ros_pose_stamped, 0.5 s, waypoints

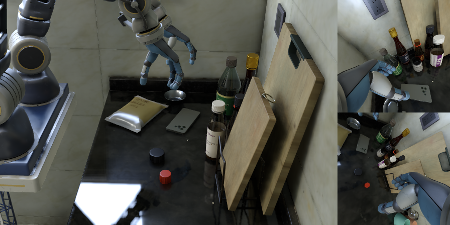R 600 -101 320, -22 -23 -95, 88 37 -29, 61, tips 12 3 105, 18 76 106, 3 77 105, -10 77 102. L 653 222 225, 2 -36 -93, -97 -23 6, 63, tips 13 -4 105, 18 -78 106, 3 -80 105, -10 -82 102. Camera 654 -1010 807, -2 84 -54, 100 3 1
right_pose: {position: {x: 0.5997, y: -0.1012, z: 0.3202}, orientation: {x: -0.540, y: -0.826, z: 0.158, w: 0.028}}
right_gripper: {position: 0.0606}
right_thumb: {thumb_x: 0.0125, thumb_y: 0.0032, thumb_z: 0.1050}
right_index: {index_x: 0.0177, index_y: 0.0763, index_z: 0.1057}
right_middle: {middle_x: 0.0034, middle_y: 0.0766, middle_z: 0.1051}
right_ring: {ring_x: -0.0105, ring_y: 0.0771, ring_z: 0.1024}
left_pose: {position: {x: 0.6528, y: 0.2223, z: 0.2250}, orientation: {x: 0.773, y: -0.607, z: 0.123, w: 0.137}}
left_gripper: {position: 0.0626}
left_thumb: {thumb_x: 0.0130, thumb_y: -0.0039, thumb_z: 0.1055}
left_index: {index_x: 0.0177, index_y: -0.0780, index_z: 0.1057}
left_middle: {middle_x: 0.0035, middle_y: -0.0801, middle_z: 0.1053}
left_ring: {ring_x: -0.0104, ring_y: -0.0822, ring_z: 0.1021}

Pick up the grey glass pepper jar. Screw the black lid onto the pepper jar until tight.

right_pose: {position: {x: 0.6073, y: -0.0610, z: 0.2749}, orientation: {x: -0.297, y: -0.936, z: 0.172, w: 0.081}}
right_gripper: {position: 0.0619}
right_thumb: {thumb_x: 0.0126, thumb_y: 0.0024, thumb_z: 0.1041}
right_index: {index_x: 0.0176, index_y: 0.0767, index_z: 0.1056}
right_middle: {middle_x: 0.0034, middle_y: 0.0771, middle_z: 0.1053}
right_ring: {ring_x: -0.0105, ring_y: 0.0769, ring_z: 0.1024}
left_pose: {position: {x: 0.7053, y: 0.1815, z: 0.1400}, orientation: {x: 0.764, y: -0.485, z: 0.364, w: 0.221}}
left_gripper: {position: 0.0706}
left_thumb: {thumb_x: 0.0128, thumb_y: 0.0025, thumb_z: 0.1045}
left_index: {index_x: 0.0176, index_y: -0.0812, index_z: 0.1049}
left_middle: {middle_x: 0.0035, middle_y: -0.0815, middle_z: 0.1052}
left_ring: {ring_x: -0.0105, ring_y: -0.0820, ring_z: 0.1022}
